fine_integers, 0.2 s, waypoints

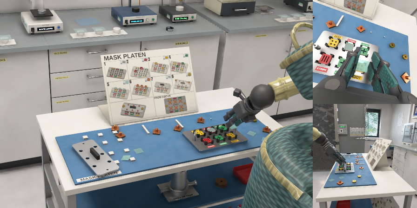R 651 -237 99, 64 -4 -76, -6 -100 0, 29. Camera -551 823 963, 77 -45 -46, -48 -88 6
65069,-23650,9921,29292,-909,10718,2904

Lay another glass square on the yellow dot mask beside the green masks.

64940,-23380,8086,29357,-861,10699,2046
